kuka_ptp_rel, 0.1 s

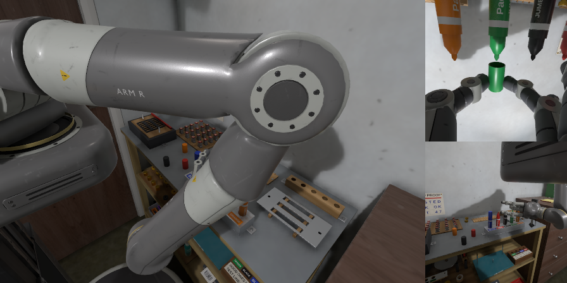R joints 55 82 -4 133 -18 -138 -69, 423 -134 169, 99 14 0, -14 99 0, 18, tips 0 -22 176, 30 101 174, 0 20 178, -30 95 176. Torso joints 912. Base. Camera 80 -430 584, 57 61 -55, 74 -67 2

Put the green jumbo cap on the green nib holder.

PTP_REL {A1 0.07, A2 0.91, A3 0.04, A4 -0.89, A5 -0.02, A6 0.05, A7 -0.08}
GRIP(3.2)
